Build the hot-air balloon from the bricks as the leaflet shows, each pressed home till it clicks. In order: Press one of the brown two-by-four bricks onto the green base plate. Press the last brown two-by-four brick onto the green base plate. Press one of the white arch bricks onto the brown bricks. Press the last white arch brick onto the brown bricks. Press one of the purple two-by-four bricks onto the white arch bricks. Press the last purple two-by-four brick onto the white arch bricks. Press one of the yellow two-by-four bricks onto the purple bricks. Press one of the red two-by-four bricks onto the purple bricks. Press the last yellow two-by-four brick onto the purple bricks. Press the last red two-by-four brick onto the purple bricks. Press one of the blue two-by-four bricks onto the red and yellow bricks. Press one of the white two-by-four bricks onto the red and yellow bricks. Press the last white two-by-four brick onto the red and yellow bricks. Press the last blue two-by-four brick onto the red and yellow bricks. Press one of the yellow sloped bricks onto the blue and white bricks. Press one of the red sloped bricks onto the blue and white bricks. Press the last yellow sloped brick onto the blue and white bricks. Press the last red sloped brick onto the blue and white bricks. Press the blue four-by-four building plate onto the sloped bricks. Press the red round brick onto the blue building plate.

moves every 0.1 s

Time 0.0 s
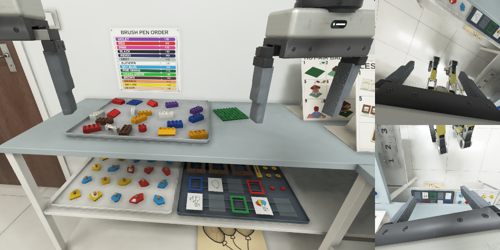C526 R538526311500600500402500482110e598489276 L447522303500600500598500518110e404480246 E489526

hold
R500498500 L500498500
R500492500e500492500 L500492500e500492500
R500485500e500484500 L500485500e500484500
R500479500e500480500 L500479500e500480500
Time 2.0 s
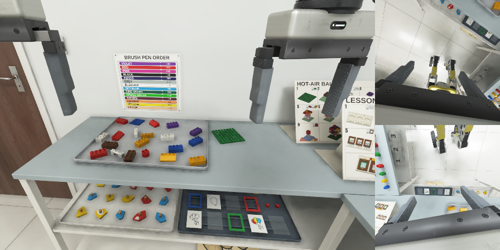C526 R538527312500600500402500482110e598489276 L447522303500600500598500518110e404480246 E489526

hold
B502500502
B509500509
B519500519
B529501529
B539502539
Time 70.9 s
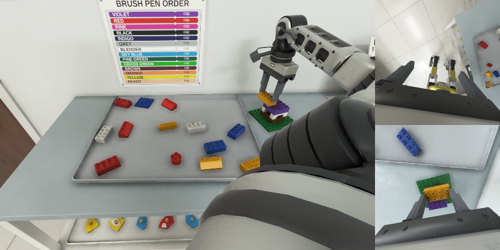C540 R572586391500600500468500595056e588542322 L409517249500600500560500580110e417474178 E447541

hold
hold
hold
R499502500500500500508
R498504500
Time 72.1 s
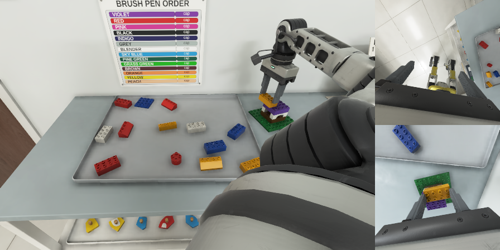C540 R572588392500600500467500594057e588542322 L409517249500600500560500580110e417474178 E447541

R500510500
R500510500
R500509500
R500509500
R500508500
R500504500
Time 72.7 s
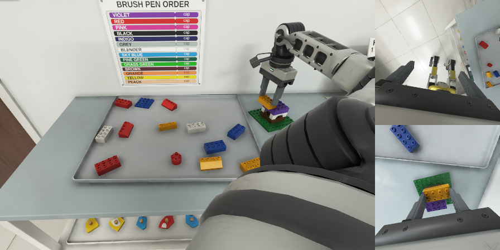C540 R572590392501600500467500594057e588542323 L409517249500600500560500580110e417474179 E447541

R500500500
R500499500
hold
hold
hold
R500500500500500500510
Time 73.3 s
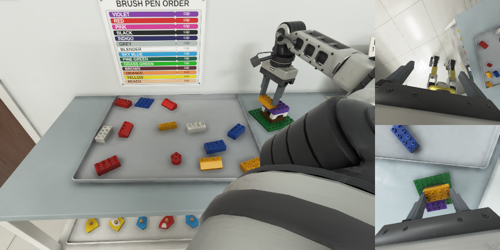C540 R572590392500600500467500594057e588541322 L409517249500600500560500580110e417474178 E447541

R500500500500500500505
hold
hold
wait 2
R496490498e499503501
R490482495
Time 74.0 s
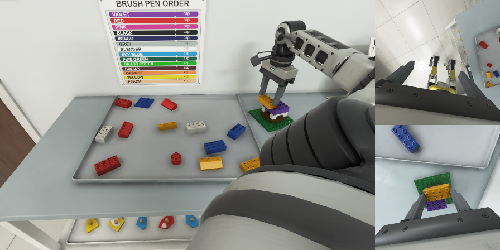C540 R571588391500600500467500594062e588542322 L409517249500600500560500580110e417474178 E447541

R474484488500499500500
R457491480500498500500
R446496476500497500500e500503499
R443500474e496501505
R442502474500497501500e494497508
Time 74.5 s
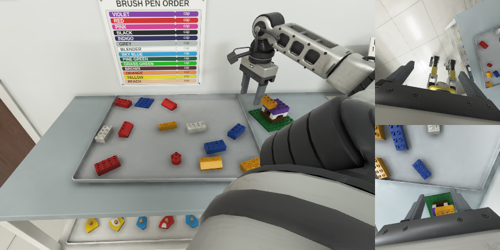C540 R548583381501600501464500593062e588542322 L409516249500600500560500580110e417474178 E447541

R441505473499496501500e491493512
R441506473499496501500e487491516
R442508473500497500500e482489520
R442509474500497500500
R442511474499496501500
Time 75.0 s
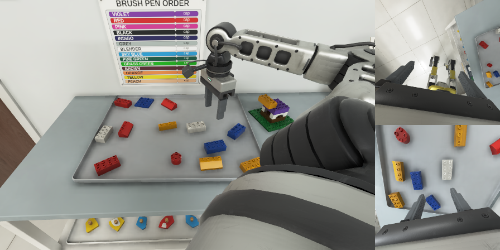C540 R517587366501600501458500591062e579536332 L409516249500600500560500580110e417474178 E447541

R441512474499496501500
R442512474500496501500
R442511473500496501500
R442511473500496501500e448480522
R442510474500496500500
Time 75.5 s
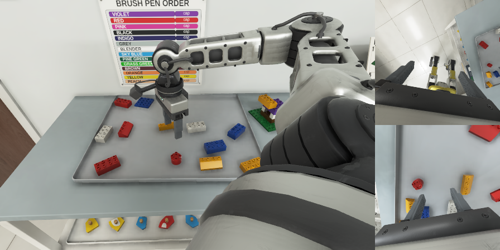C540 R485593352500600500451500587062e556526345 L409516249500600500560500580110e417474178 E447541

R442509475500497500500
R441508474499497501500
R442506474500497501500
R444504475500498501500
R448503477500498501500e446497493
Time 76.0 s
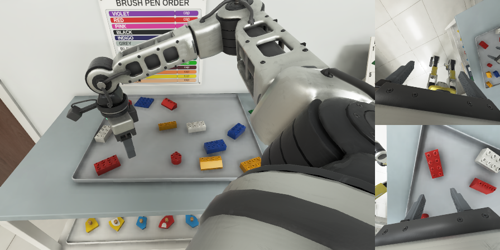C540 R454597337501600500446500584062e522521349 L409516249500600500560500580110e417474178 E447541

R461505483500498501500
R475508489
R488506495
hold
R500500500
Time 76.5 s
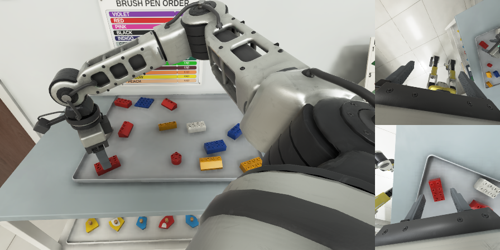C540 R441599332500600500445500583062e508522346 L409516249500600500560500580110e417474178 E447541

hold
R500501500500500500468
R501504500
R502507500
R502508500500499500500
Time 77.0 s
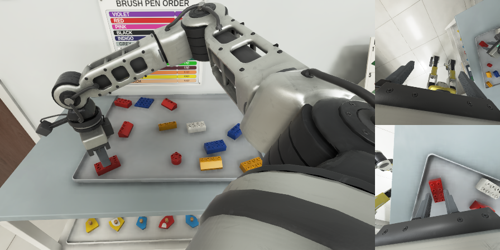C540 R442601332500600500445500583030e508523346 L409516249500600500560500580110e417474178 E447541

R501508501
R500508501
R500507500
R500504499
hold
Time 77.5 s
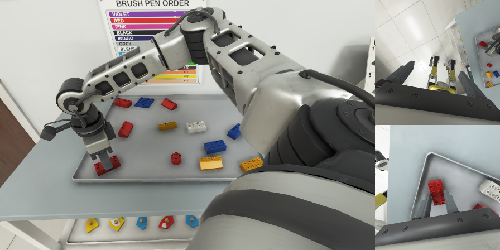C540 R442605332500600500444500583030e508525346 L409516249500600500560500580110e417474178 E447541

hold
R500500500500500500482
hold
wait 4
R500499501
R500489501
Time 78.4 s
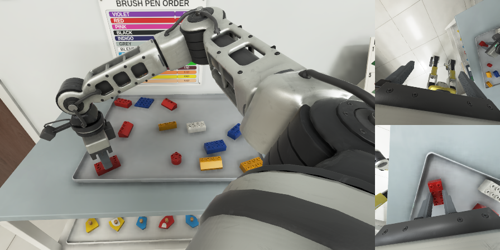C540 R442604332500600500444500583024e508525346 L409516249500600500560500580110e417474178 E447541

R503478502
R519473508500501500500
R536474517500502500500
R549483524500502500500e555494507
R555492526500502499500e558498503
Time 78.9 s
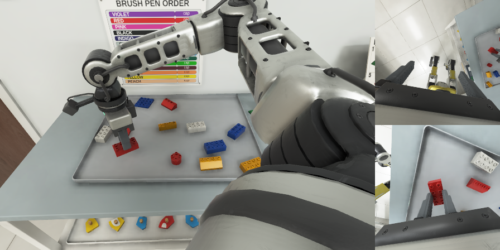C540 R459592340499600500446499584024e525520349 L409516249500600500560500580110e417474178 E447541

R558496527500502499500
R559496528500503499500
R559494528500503500500
R558493528500503500500
R557491528500504499500
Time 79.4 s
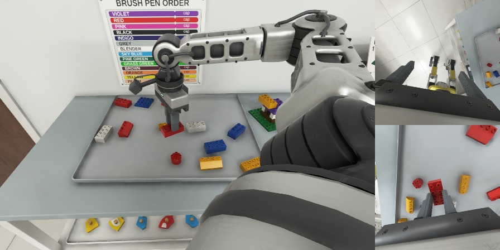C540 R491589355499600500451500587024e559526344 L409516249500600500560500580110e417474178 E447541

R558490528500504499500
R558490529500504499500
R558490529500504499500
R558490529500503499500
R559490529500503499500e521517479
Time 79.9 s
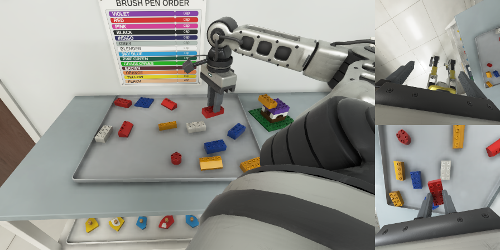C540 R523583371499600500457500590024e580537331 L409516249500600500560500580110e417474178 E447541

R559491529500504499500e515515483
R558493529501504499500e511509487
R559495529501503499500e508506490
R559496529500503499500e505504493
R559497530500503499500e501498499
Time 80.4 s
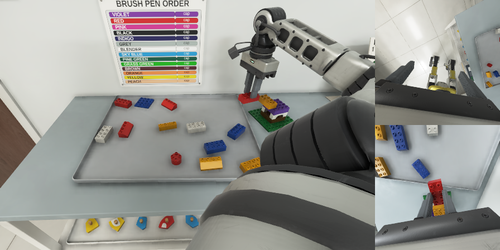C540 R555580386499600499463500593024e586543324 L409517249500600500560500580110e417474178 E447541

R559499529501503499500e498497504
R556499528501502499500
R552500527501502499500
R540504521
R526507514
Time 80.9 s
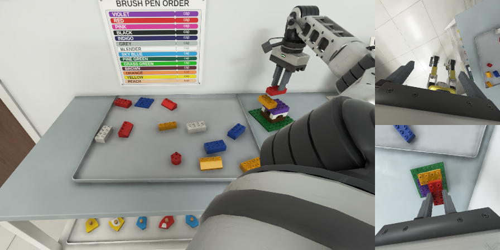C540 R581582398499600500467500594024e584539327 L409516249500600500560500580110e417474178 E447541

R513505508
hold
hold
hold
R499506501500501500508
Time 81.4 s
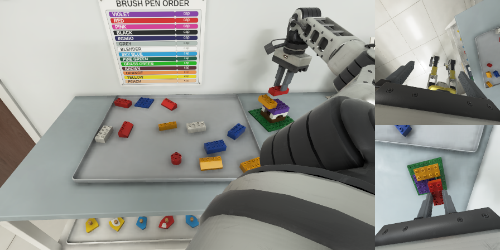C540 R583583400500600500467500594024e583538328 L409516249500600500560500580110e417474178 E447541

R497513501
R497513500
R498509499
R499504499500500500508
hold
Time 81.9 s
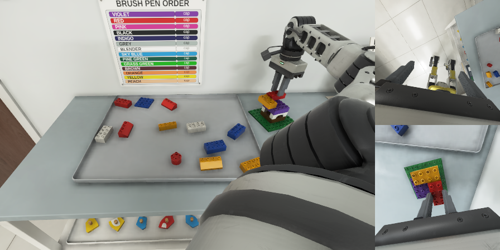C540 R582588400500600500467500594025e583538328 L409516249500600500560500580110e417474178 E447541

hold
R500502500
R500504500
R500507500
R500509500
R500510500e500505499
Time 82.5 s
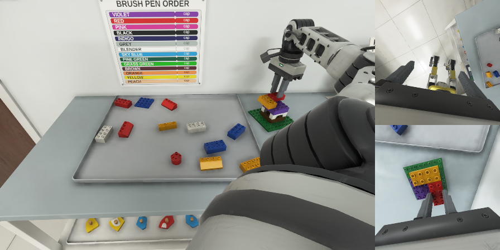C540 R582590400500600500467500594025e583539328 L409517249500600500560500580110e417474178 E447541

R500510499
R500511499
R501510499
R501506500
R501502499
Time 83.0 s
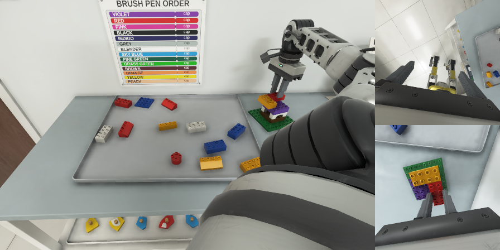C540 R582590400500600500467500594025e583539328 L409516249500600500560500580110e417474178 E447541

R500501500
R500501500
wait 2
R500501500500500500510
R500501500500500500505
hold
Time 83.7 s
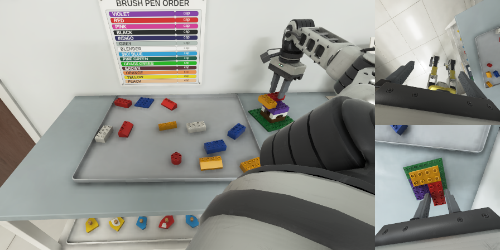C540 R582590400500600500467500594031e583539328 L409516249500600500560500580110e417474178 E447541

hold
R500500500500500500497
hold
R500500500500500500496
R500500500500500500508
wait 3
R498489497500500500510
R494480491
R484484476
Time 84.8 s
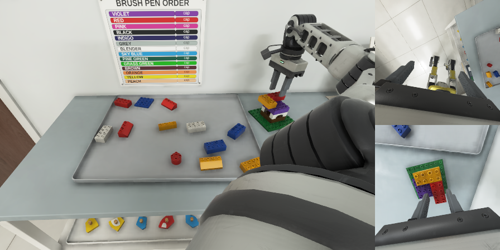C540 R581585398500600500467500594041e585539326 L409516249500600500560500580110e417474178 E447541

R476492462
R470497453e524505466
R466502447500500500490e524495464
R465509443
R466516443499500501500
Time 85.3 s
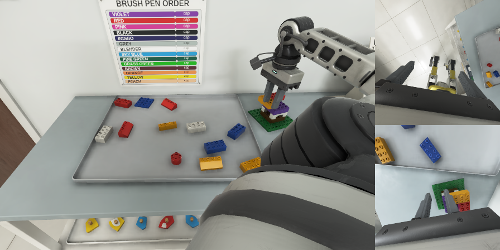C540 R565585372501600501467499594031e597542308 L409516249500600500560500580110e417474178 E447541

R467521444e512509469
R468523443e508510473
R470519443e507508474
R473514443e507501475
R479511453e506492481
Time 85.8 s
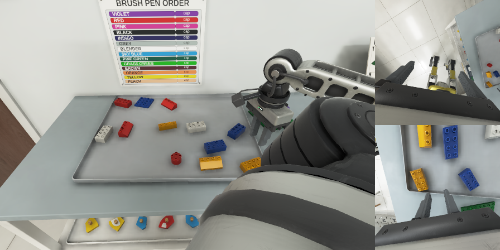C540 R548594342501600501467499594031e602545293 L409516249500600500560500580110e417474178 E447541

R487511467e505489487
R494508481
hold
R499501499
hold
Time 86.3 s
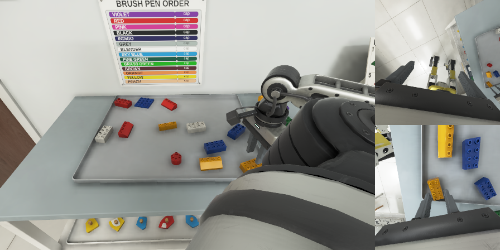C540 R545598332500600500467500594031e603542289 L409517249500600500560500580110e417474178 E447541

hold
R501504499500499500500
R502509497500497500500
R502512497
R501512498500498500500
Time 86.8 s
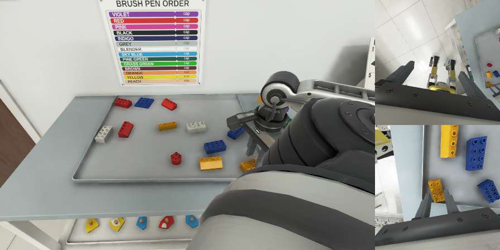C540 R545601331500600500465500594031e603542288 L409517249500600500560500580110e417474178 E447541

R501511499
R501509500
R500505500
hold
hold
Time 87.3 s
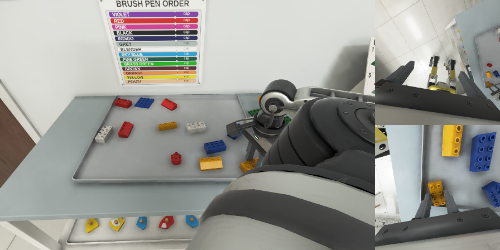C540 R546605331500600500463500593031e603541289 L409517249500600500560500580110e417474178 E447541

R500501500500500500482
hold
hold
R500501500
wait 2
R500498500e500504498
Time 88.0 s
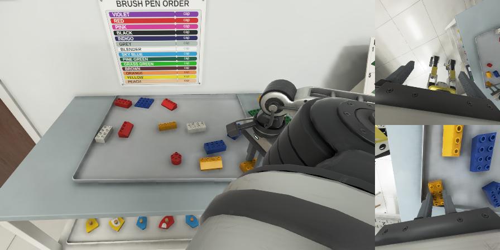C540 R546605331500600500464500593024e603541289 L409517249500600500560500580110e417474178 E447541

R500488500e500502498
R502477506500504500500
R511473520499513500500
R520475535499522500500e499502509
R527482544500530500500e497504513
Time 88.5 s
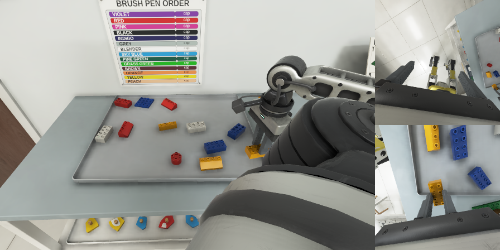C540 R550594339500600499481501598024e603542290 L409516249500600500560500580110e417474178 E447541

R530486546501535500500e495501517
R530481542501537499500e496496517
R529475538500537499500e497485517
R529476536500537500500e497483516
R530482537501537500500e495488518
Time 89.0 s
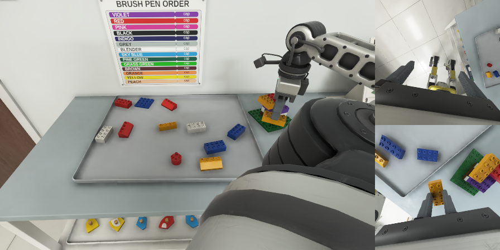C540 R566583362499600499549501587024e601538299 L409517249500600500560500580110e417474178 E447541

R534491540501537499500e492495522
R537498543500535499500e489498526
R538501543500532499500
R535503539501527499500
R527506529501518499500
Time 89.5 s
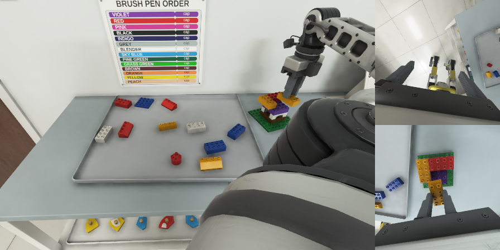C540 R586581384499600499591501542024e595535313 L409517249500600500560500580110e417474178 E447541

R517508518501510499500
R508506508
hold
R500501500500500499500
R500500500
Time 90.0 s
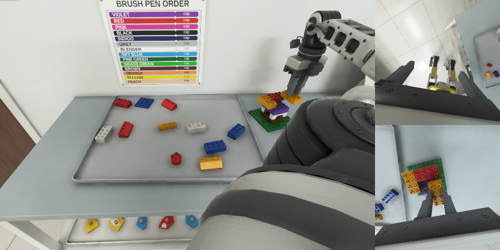C540 R590583389500600500594500533024e592534317 L409517249500600500560500580110e417474178 E447541

hold
R500502500500500500508
R499509500
R499513501500499500500
R499512502500499500508
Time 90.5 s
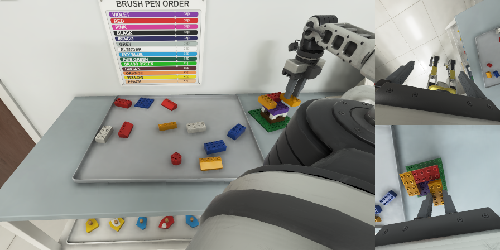C540 R590586389500600500594500533025e592534317 L409517249500600500560500580110e417474178 E447541

R499508502e499504500
Re499504502
hold
R500500500
hold
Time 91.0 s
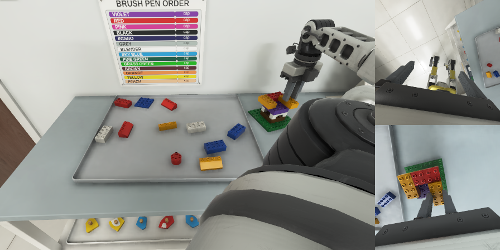C540 R590588390500600500594500534025e592535318 L409516249500600500560500580110e417474178 E447541

hold
R500505500
R500510500
R500510500
R500509500
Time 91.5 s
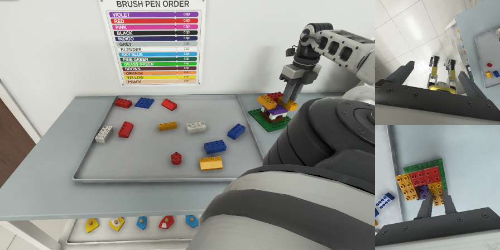C540 R590590390500600501594500534025e592535318 L409517249500600500560500580110e417474179 E447541

R500509500
R500508500
R500504500
R500500500
hold
hold
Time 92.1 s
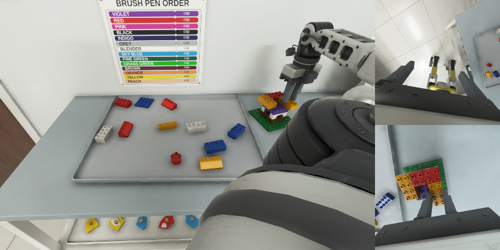C540 R590590390500600500594500533025e592535318 L409516249500600500560500580110e417474178 E447541

hold
R500499500
hold
R500500500500500500510
R500500500500500500505
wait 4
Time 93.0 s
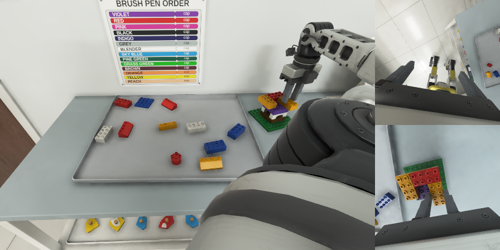C540 R590590390500600500594500534030e592535318 L409516249500600500560500580110e417474178 E447541

R496490501501500500518
R489482502502499501500
R471484504503497501500
R453491507504495502500e496504505
R441496509505493503500
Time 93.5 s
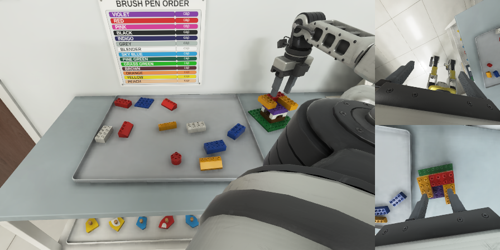C540 R577583392498600504593500538048e591535319 L409516249500600500560500580110e417474178 E447541

R438499510506492503500
R436502510507491503500
R436504510508491504500
R436505510508490505500
R436506510508489506500
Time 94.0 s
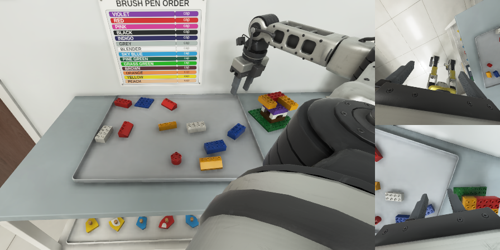C540 R542584397490598517585499553048e585533326 L409516249500600500560500580110e417474178 E447541

R436507510509489507500
R436508509509489507500
R437508509508489507500
R437509510508489508500
R436509510508489508500
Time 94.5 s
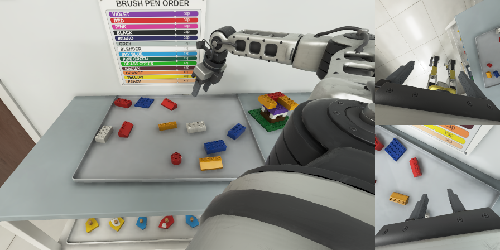C540 R507589402473592528572500570048e573532337 L409516249500600500560500580110e417474178 E447541

R436509509508488508500
R436508509507489508500e465498519 Le500500499
R436508509506489508500e461497518
R436505510507490508500
R437507508506491508500
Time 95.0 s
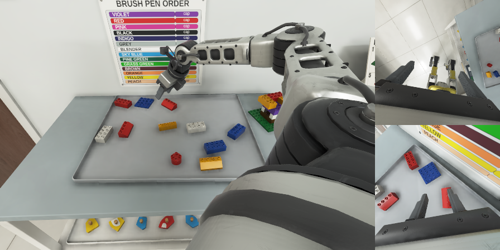C540 R471594407453583531556500583048e552532347 L409517249500600500560500580110e417474178 E447541

R436505509505491508500
R436504509504491507500
R439502508504493506500
R444501508503494506500
R458504507502496504500
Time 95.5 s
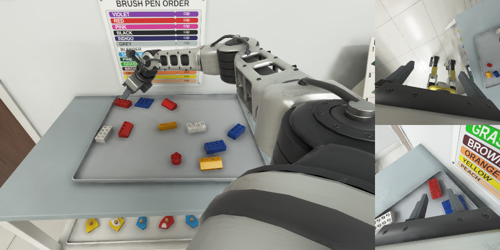C540 R437596411439574528542500591048e524539349 L409517249500600500560500580110e417474178 E447541

R474508504501498502500
R488505503501499501500
hold
hold
R501500500
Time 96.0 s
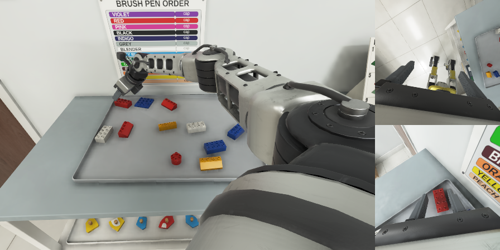C540 R429598412437572528540500592048e515542348 L409517249500600500560500580110e417474178 E447541

hold
R500502500500499500495
R501509500500495500500
R502518500500492500500
R502522501500494500500
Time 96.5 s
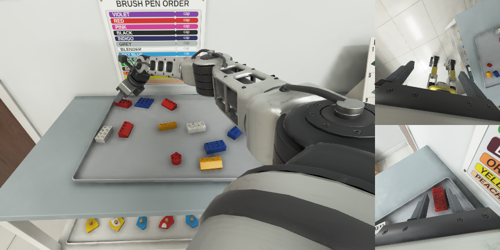C540 R430602412435572524534500594043e513546347 L409517249500600500560500580110e417474178 E447541

R500520500
R500511500
hold
R500500500
hold
R501500500500500500476
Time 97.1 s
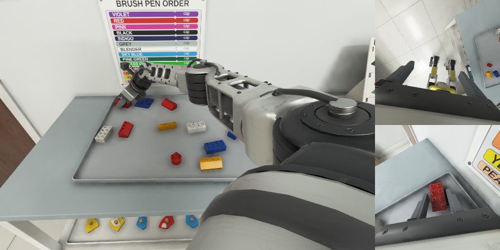C540 R430607412434572522532500595043e510549345 L409517249500600500560500580110e417474178 E447541

hold
R500501500
hold
hold
hold
R500499500
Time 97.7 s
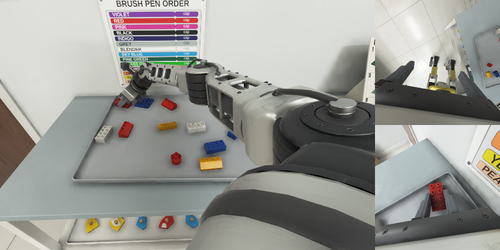C540 R430607412434572522532500595030e510549345 L409517249500600500560500580110e417474178 E447541

R500490500
R502480499
R511480492
R522487485
R529491480
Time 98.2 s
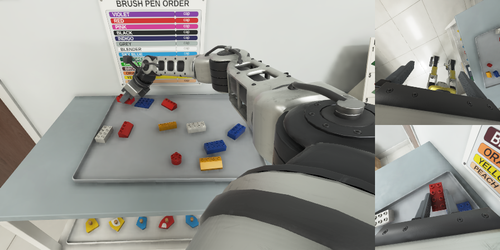C540 R437600408435572523533500595030e523543349 L409517249500600500560500580110e417474178 E447541

R539495475e556481503
R547500472e560484497
R547508474
R538516480
R521519489
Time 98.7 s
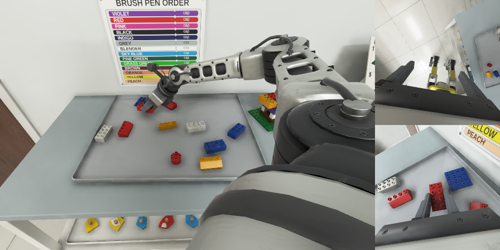C540 R459603395434572523532500595030e551537347 L409516249500600500560500580110e417474178 E447541

R507519496
R500512500
hold
R500500500
hold
R500500500500500500510
